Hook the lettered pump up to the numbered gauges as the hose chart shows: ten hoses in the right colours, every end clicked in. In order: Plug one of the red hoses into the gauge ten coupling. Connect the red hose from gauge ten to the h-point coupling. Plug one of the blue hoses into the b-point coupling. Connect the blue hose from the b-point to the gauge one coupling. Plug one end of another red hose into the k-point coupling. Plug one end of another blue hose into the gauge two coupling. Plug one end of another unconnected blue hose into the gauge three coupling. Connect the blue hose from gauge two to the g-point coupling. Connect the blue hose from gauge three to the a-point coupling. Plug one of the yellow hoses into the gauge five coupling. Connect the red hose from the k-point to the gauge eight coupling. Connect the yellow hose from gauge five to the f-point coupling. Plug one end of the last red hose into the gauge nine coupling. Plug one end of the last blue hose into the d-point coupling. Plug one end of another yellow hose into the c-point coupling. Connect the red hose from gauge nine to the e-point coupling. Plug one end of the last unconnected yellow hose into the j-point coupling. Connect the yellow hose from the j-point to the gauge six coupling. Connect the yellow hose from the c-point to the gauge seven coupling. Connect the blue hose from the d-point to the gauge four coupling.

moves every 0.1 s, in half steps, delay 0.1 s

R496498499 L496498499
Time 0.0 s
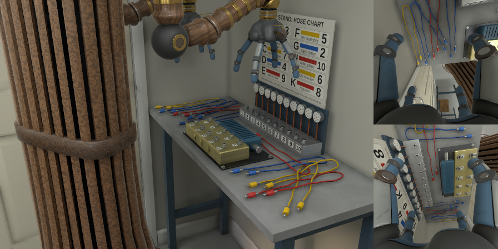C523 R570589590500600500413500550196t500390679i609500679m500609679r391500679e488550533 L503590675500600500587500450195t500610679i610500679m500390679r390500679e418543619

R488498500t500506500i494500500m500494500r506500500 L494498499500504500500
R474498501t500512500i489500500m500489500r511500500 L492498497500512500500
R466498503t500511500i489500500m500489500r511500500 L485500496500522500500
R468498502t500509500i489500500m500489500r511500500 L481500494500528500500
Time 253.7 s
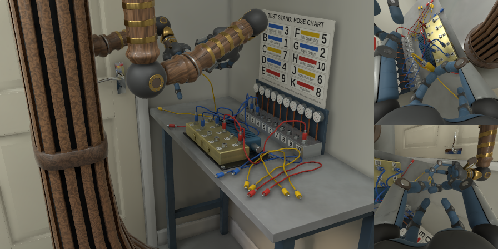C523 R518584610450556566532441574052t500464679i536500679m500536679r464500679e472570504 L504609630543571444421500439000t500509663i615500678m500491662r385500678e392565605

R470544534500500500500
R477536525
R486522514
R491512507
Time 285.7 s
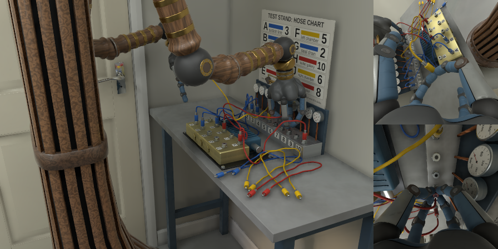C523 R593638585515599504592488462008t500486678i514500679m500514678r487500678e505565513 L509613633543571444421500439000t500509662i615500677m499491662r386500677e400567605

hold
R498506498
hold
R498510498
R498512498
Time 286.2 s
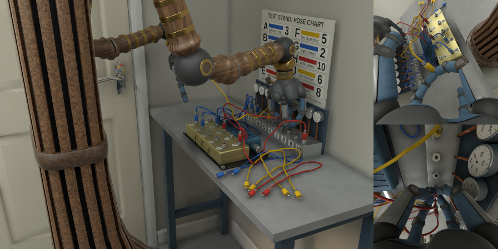C523 R593638585515599504592488462008t500486678i514500678m500513678r487500678e505565513 L509613633543571444421500439000t500509662i615500677m499491662r386500677e400567605

R498512498
hold
hold
R498504498
R498498498
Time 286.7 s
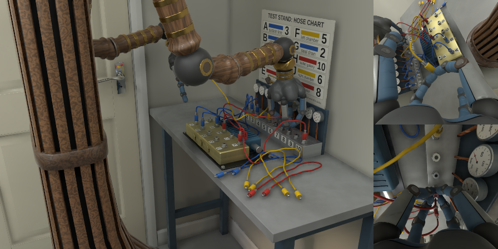C523 R593638585515599504592488462008t500486677i514500678m500513678r487500678e505565513 L509613633543571444421500439000t500509662i615500677m499491662r386500677e400567605

R497494496 L498498498
R495492495
R496494497t500525483i462500471m500464472r536500472
R496500497t500527480i459500466m500460467r539500468
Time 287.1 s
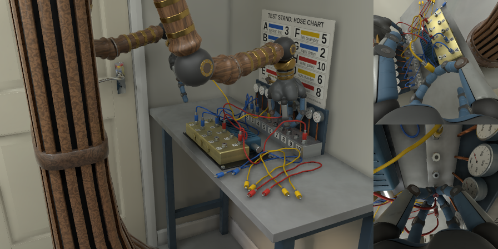C523 R593638585514599504592488462008t500486678i514500679m500513678r487500678e504565513 L509613633543571444421500439000t500509662i615500677m499491662r386500677e399567605

R496504497
R496506497
hold
hold
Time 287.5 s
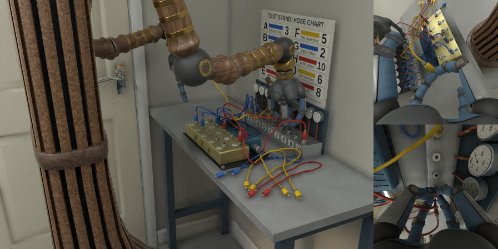C523 R593638585515599504592488462008t500486677i514500678m500513678r487500678e504565513 L509613633543571444421500439000t500509662i615500677m499491662r386500677e399567605

R496498497
R496492499
R500492500
R502492502
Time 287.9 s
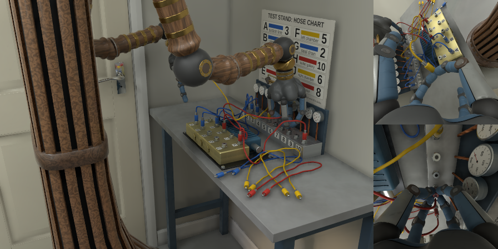C523 R593638585515599504592488462008t500486677i514500678m500514678r487500678e504565513 L509613633543571444421500439000t500509662i615500677m499491662r386500677e399567605

R502498502t500523485i465500474m500466475r534500475
R502504502t500522485i465500475m500467476r533500476
R502508502t500525483i462500471m501464472r536500472
R502510500t500527480i459500466m501460467r540500468
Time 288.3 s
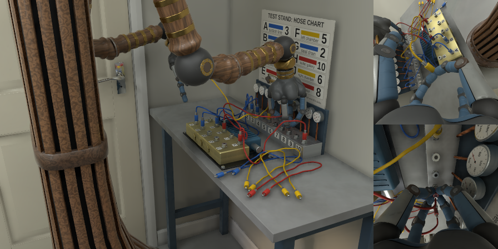C523 R593638585514599504592488462008t500486678i514500679m500514678r487500678e505565513 L509613633543571444421500439000t500509662i615500677m499491662r386500677e399567604

R500508500
R500506500
Rr539500468
hold
R500504500
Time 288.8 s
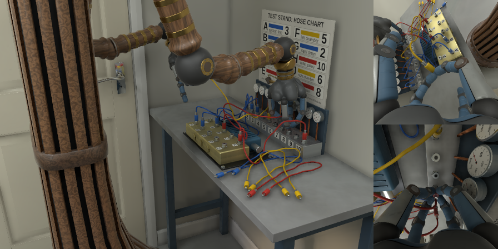C523 R593638585514599503592488462008t500486677i514500678m500513678r487500678e505565513 L509613633543571444421500439000t500509662i615500677m499491662r386500677e400567605

R500498500
R500492500
R499492496
R499492494
R497498494
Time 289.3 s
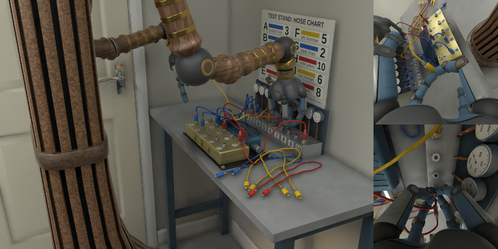C523 R593638585514599503592488462008t500486677i514500678m500513678r487500678e505565513 L509613633543571444421500439000t500509662i615500677m499491662r386500677e400567605

R499504496
R499508496t500523485i464500474m500466475r533500476
R499510496t500522486i465500475m500467476r532500477
Rt500525483i462500470m500464471r536500472
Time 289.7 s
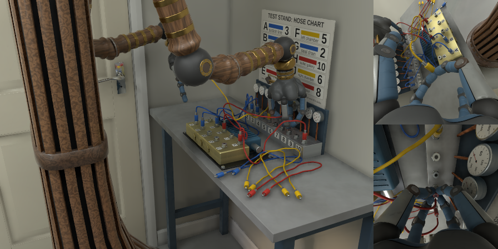C523 R593638585515599504592488462008t500486677i514500679m500513678r487500678e504565513 L509613633543571444421500439000t500509662i615500677m499491662r386500677e399567605

Rt500527480i458500466m500460467r539500468
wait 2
R497498496
R497492496
R496492499
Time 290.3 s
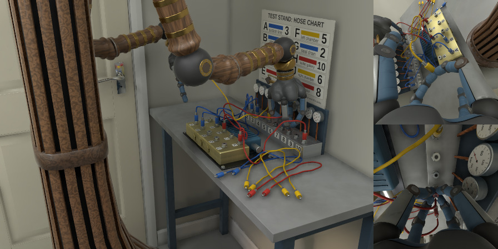C523 R593638585515599504592488462008t500486677i514500679m500513678r487500678e504565513 L509613633543571444421500439000t500509662i615500677m499491662r386500677e400567605

R494492501
R494498501
R494504501t500523485i464500473m500466474r533500475
R496508501t500521486i467500476m500469477r530500478
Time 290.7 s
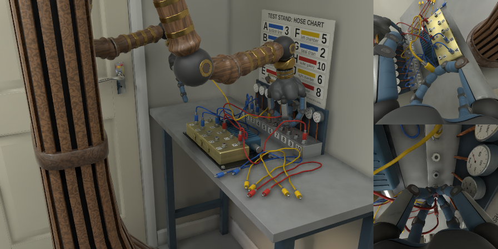C523 R593638585515599504592488462008t500486677i514500679m500514678r487500678e504565513 L509613633543571444421500439000t500509662i615500677m499491662r386500677e399567604

R496510501t500523484i463500472m500465473r534500474
Rt500526481i460500468m501462469r538500470
R496508499t500527480i458500466m501460467r539500468
hold
Rt500527481r539500469
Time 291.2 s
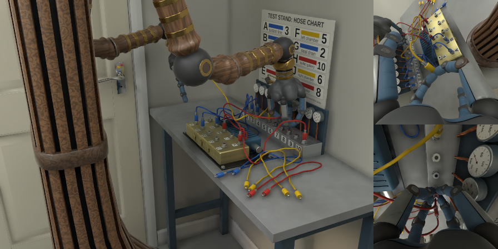C523 R593638585515599504592487462008t500486677i514500678m500514678r487500678e504565513 L509613633543571444421500439000t500509662i615500677m499491662r386500677e400567605

R496506499
R496500499
R496492499
R500492498
R504494497
R504500497t500523485i464500473m500466475r533500476
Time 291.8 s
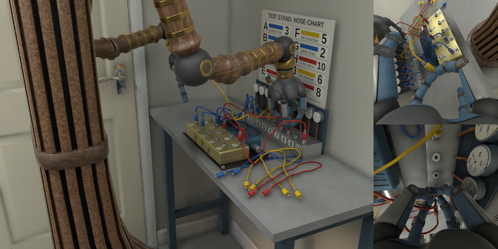C523 R593638585515599504592488462008t500486677i514500679m500513678r487500678e504565513 L509613633543571444421500439000t500509662i615500677m499491662r386500677e399567605

R502504498t500521487i467500476m500469478r530501479
R502508498t500523484i463500472m501465474r534501475
R502510498t500526482i460500468m501462470r538501471
Rt500528480i458500466m501460468r539501469
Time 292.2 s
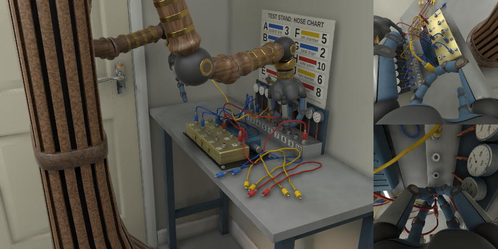C523 R593638585514599504592488462008t500486678i514500679m500513678r487500678e505565513 L509613633543571444421500439000t500509662i615500677m499491662r386500677e399567605

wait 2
R502498498
R500492498
R498492500
R496492503
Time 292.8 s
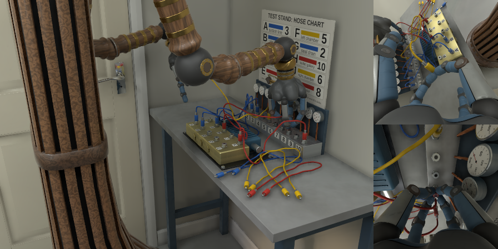C523 R593638585514599504592488462008t500486678i514500679m500513678r487500678e505565513 L509613633543571444421500439000t500509662i615500677m499491662r386500677e400567605

R496498503
R496504503
R498508502
R498510500
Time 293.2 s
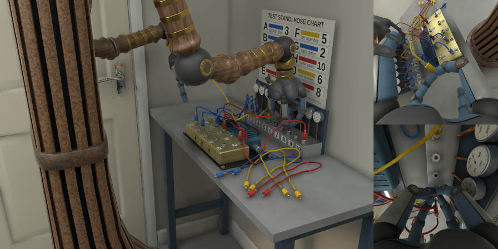C523 R593638585515599503592488462008t500486678i514500679m500514678r487500678e505565513 L509613633543571444421500439000t500509662i615500677m499491662r386500677e399567605

hold
hold
R496498501
R496492501
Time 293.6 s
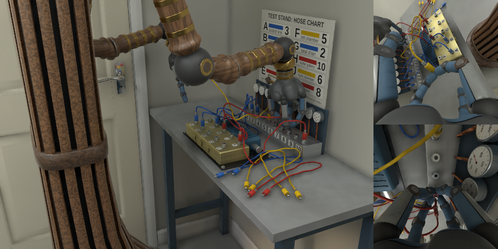C523 R593638585515599503592488462008t500486677i514500679m500514678r487500678e505565513 L509613633543571444421500439000t500509662i615500677m499491662r386500677e400567605

R494490497
R491492491
R493500493
R496506497t500523485i464500473m500466474r533500476
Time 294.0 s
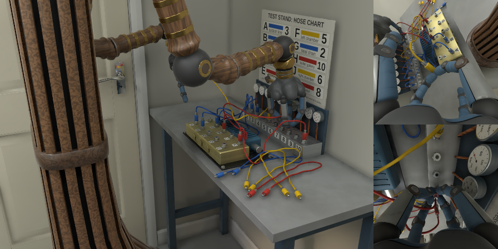C523 R592637584515599504592488462008t500486677i514500679m500514678r487500678e503565513 L509613633543571444421500439000t500509662i615500677m499491662r386500677e399567605

R497510496t500521486i467500476m500469477r530500479
R497514496t500523484i463500472m500465473r534500475
Rt500526481i460500467m500462469r537500471
Rt500527480i458500465m500460467r539500469
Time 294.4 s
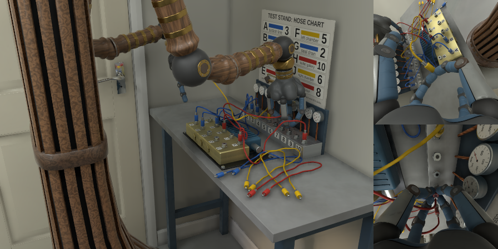C523 R592637584515599504592487462008t500486677i514500679m500514678r487500678e503565513 L509613633543570444421500439000t500509662i615500677m499491662r386500677e399567605

Ri458500466
hold
hold
R496506497
R498498498
